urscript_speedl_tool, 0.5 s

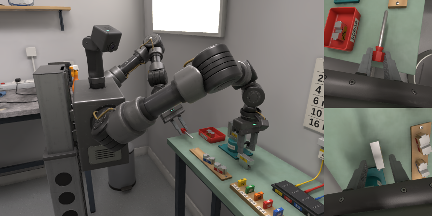R 308 436 784, 0 100 0, -92 0 -39, 45. L 96 476 1038, 52 75 -40, -85 39 -36, 22. Base. Camera 1363, 0 33 94, 100 1 0

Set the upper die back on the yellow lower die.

speedl(in_tool([0.000, 0.000, 0.075, 0.00, 0.00, -0.02]), a=5) # right
rq_move(170) # right
speedl(in_tool([0.000, 0.000, 0.000, 0.00, 0.00, 0.00]), a=5) # left
rq_move(255) # left
set_base([0.000, 0.000, 0.000])
